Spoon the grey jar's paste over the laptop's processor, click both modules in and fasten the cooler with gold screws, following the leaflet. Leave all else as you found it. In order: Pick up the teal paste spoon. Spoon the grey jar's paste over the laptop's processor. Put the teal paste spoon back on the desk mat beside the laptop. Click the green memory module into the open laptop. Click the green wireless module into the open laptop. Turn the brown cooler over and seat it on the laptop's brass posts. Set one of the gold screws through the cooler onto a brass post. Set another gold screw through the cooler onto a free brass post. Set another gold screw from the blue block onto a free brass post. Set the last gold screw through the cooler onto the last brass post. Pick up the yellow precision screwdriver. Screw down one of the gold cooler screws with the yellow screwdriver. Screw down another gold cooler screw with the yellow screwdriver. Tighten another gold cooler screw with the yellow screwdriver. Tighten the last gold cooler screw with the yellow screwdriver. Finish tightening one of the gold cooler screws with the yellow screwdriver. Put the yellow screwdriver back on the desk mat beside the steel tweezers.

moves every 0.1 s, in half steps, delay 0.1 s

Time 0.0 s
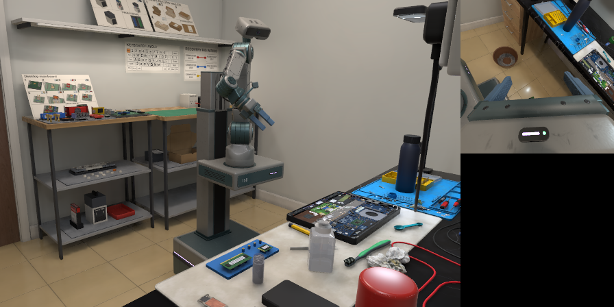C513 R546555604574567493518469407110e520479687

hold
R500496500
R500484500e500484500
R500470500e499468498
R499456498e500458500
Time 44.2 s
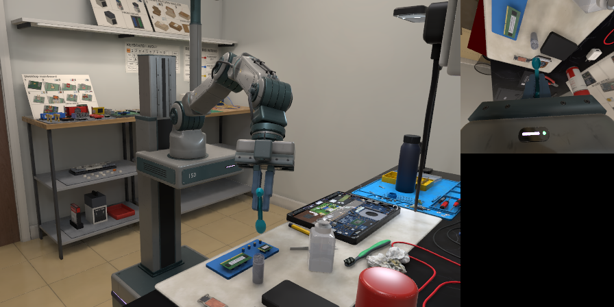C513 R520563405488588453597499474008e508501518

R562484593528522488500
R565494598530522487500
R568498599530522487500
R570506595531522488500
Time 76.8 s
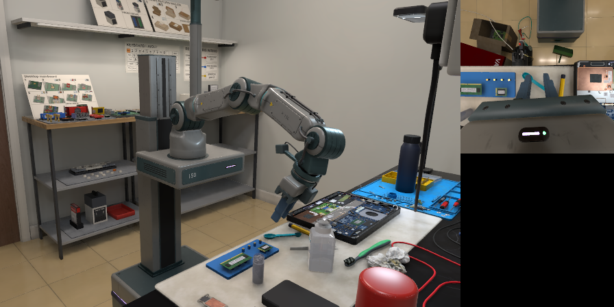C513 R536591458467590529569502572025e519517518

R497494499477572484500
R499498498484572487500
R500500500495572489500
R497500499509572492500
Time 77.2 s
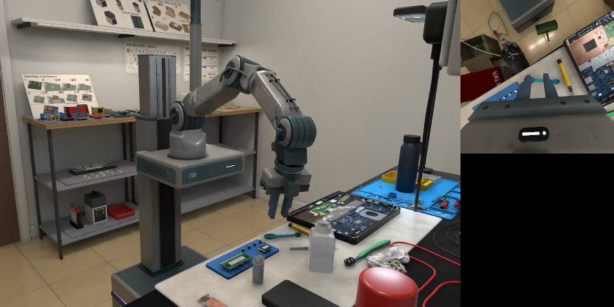C513 R536590458492596525596501527025e515502522

R497500499522572492500
R499502498529572492500
R501504497530570491500
R501504494529570490500
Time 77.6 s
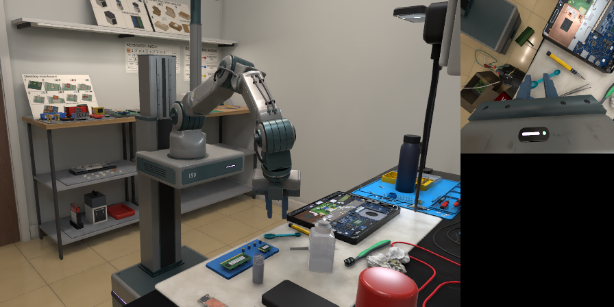C513 R536590458513593535596497474025e509504517

R501506494529570485500
R502506492524570479500
R502508492519570475500e461476496
R500508490517570471500e463472499
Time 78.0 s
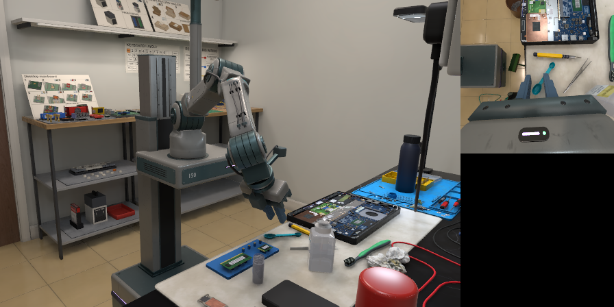C513 R536591457542582539571498429025e501505512

R499508488517568471500
R496506488516558477500
R496506491510544483500
R499504496506524491500
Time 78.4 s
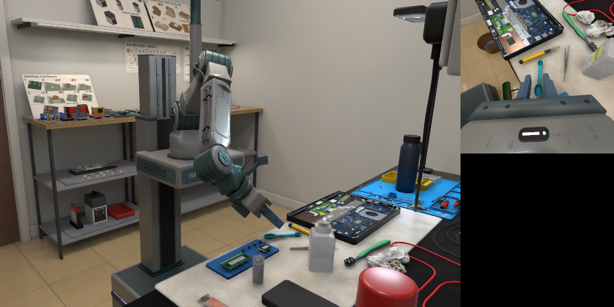C513 R536593454571567521529499404025e493499512

R499502498
R502500499500502500500
hold
hold
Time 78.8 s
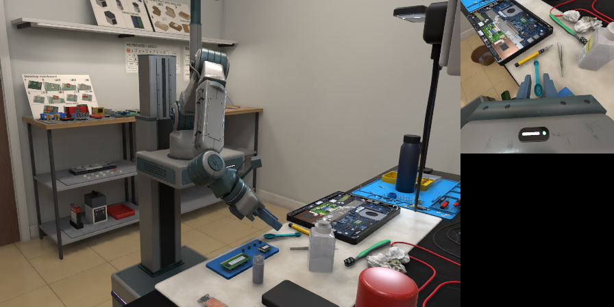C513 R536594454575564514518501402025e491498512

R518518505500496500500
R536534509
R533540509
R515530504
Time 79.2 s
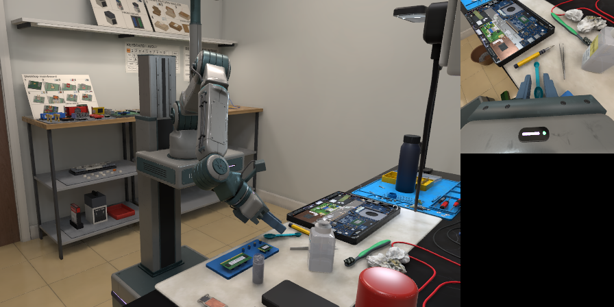C513 R540597455575564515519501402025e493501512

R504516502500498500500
hold
hold
R500502500
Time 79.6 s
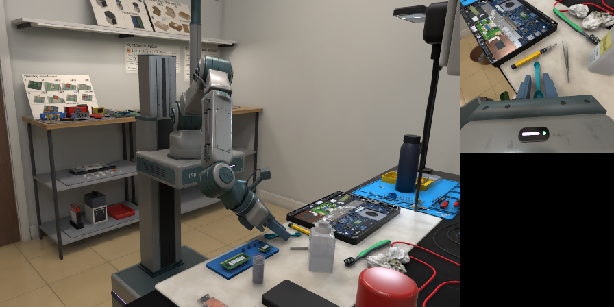C513 R542601455575564516520500402025e494503511

hold
hold
R500500500500500500475
hold
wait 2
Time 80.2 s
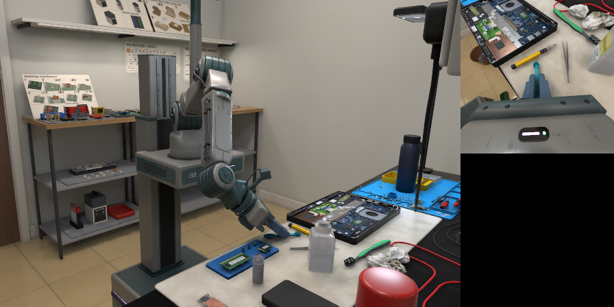C513 R542601455575564516520500402008e494503510

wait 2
R508468502
R522440504
R553434514
R585454524
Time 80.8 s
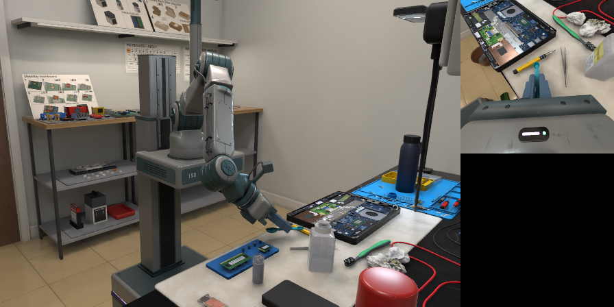C513 R544595455575564516520500402008e495499513

R604474528500502500500
R608488530500506500500
R608496530e554500529
R610498529499506498500
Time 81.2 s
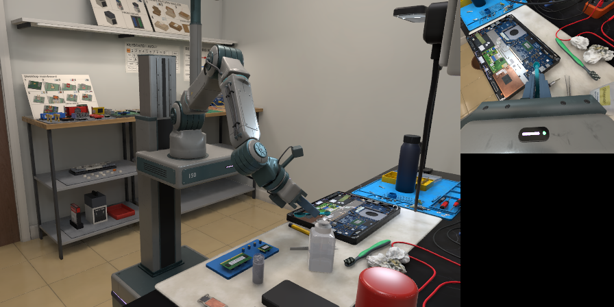C513 R564588461575564515519501402008e503495519

R611500531
R608500530500506500500
R608500530500506500500
R608500530
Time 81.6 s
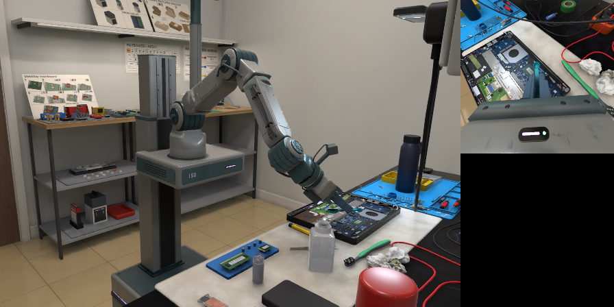C513 R587588467576564512516500401008e514497524

R605502530499504498500
R602506525500506500500
R590510514
R574516502
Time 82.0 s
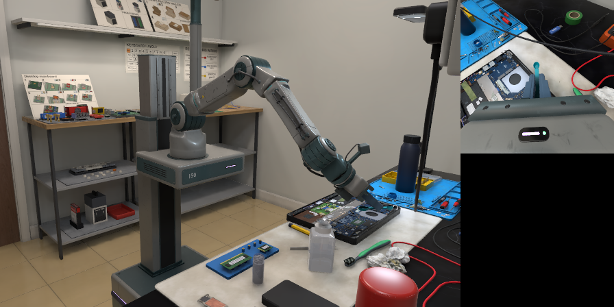C513 R610589473576564510512500401008e524503529

R562524491
R554528487
R538530491
R520530494
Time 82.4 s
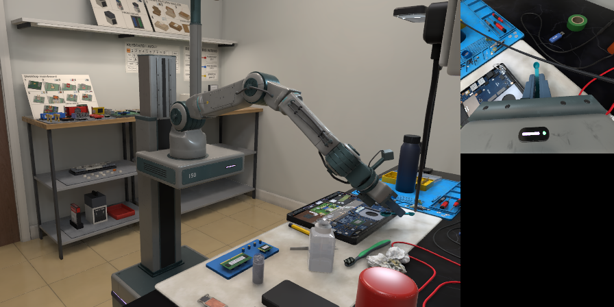C513 R624594472576565509512501401008e531515529

R508530494
R505530497499500498514
R502518499
hold
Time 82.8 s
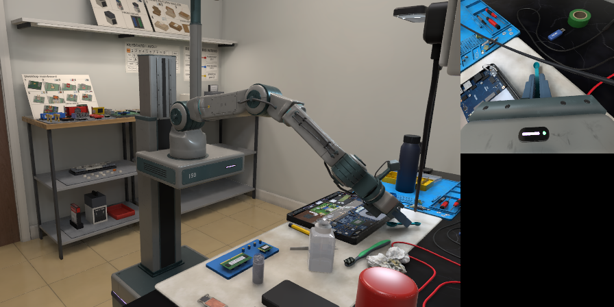C513 R627600471576565509512500401008e532523527

hold
R500500500
hold
hold
R492476503
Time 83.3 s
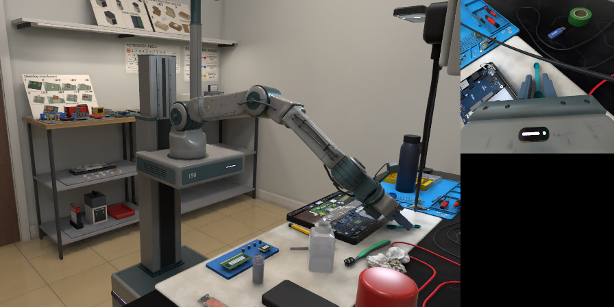C513 R627601471576564509512500401022e532523527

R479452505e495446513
R451442510
R423454512501502502540
R404464498502510506540
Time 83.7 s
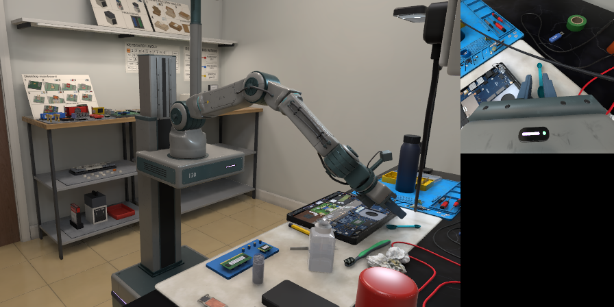C513 R620592473576564509511500401024e531513529

R397470484502520511540
R395480470505526514519
R393486462506530515500
R395490456504530517500
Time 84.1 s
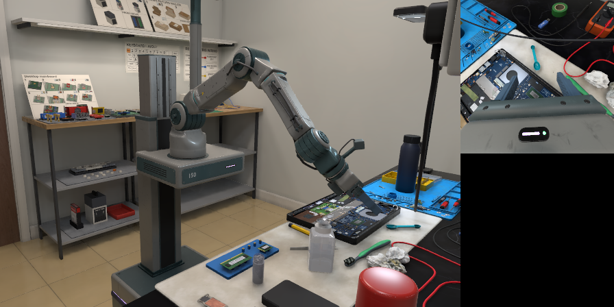C513 R598586469572569499496502400081e521495532

R393488457504530517500
R393486457504532517500
R393488457504532517500e486470519
R395490456504532517500
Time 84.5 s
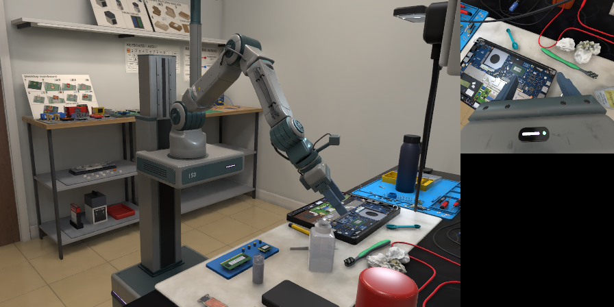C513 R576584460562577485473503404081e515486534

R396492455504532517500
R397492449504534517500
R401498447504532517500
R405502444506526515500
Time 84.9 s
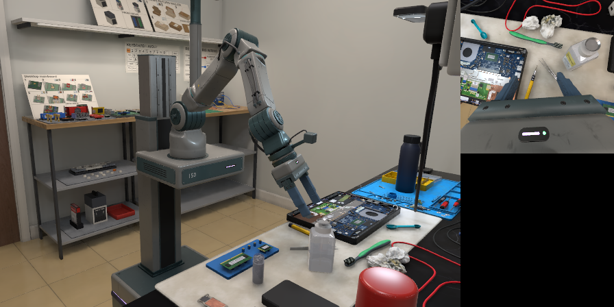C513 R554582450547584475450502413081e513482536

R406506441509518516500
R409512434510514515500
R415516430509512513500
R419522427511512512500
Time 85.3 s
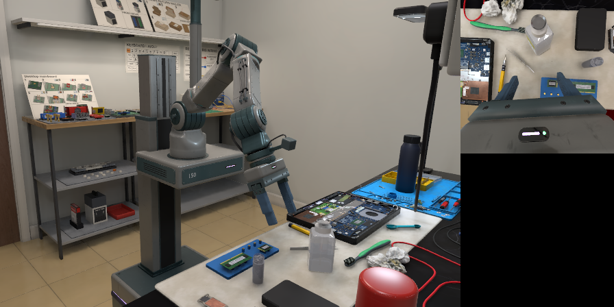C513 R534584437534590475439501421081e512487531

R422524425512512514500
R425526426510512515500
R431528431509512513500
R454536454
